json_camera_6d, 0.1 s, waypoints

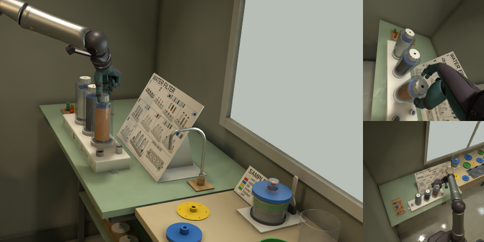R -278 -92 1626, -8 94 34, 20 -31 93, 64, tips 15 7 124, 24 86 125, 6 87 125, -10 40 66, -22 39 59. Base. Camera 744, 8 -93 -35
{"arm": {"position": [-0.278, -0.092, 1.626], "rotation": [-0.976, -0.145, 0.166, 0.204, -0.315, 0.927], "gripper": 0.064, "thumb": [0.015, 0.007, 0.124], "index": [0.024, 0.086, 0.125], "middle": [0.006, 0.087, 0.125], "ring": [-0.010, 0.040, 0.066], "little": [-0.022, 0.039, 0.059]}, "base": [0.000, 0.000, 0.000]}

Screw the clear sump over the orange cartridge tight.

{"arm": {"position": [-0.278, -0.091, 1.626], "rotation": [-0.894, 0.085, -0.439, -0.439, -0.355, 0.826], "gripper": 0.034, "thumb": [0.015, 0.023, 0.124], "index": [0.024, 0.069, 0.125], "middle": [0.006, 0.070, 0.125], "ring": [-0.010, 0.041, 0.065], "little": [-0.021, 0.039, 0.057]}, "base": [0.000, 0.000, 0.000]}
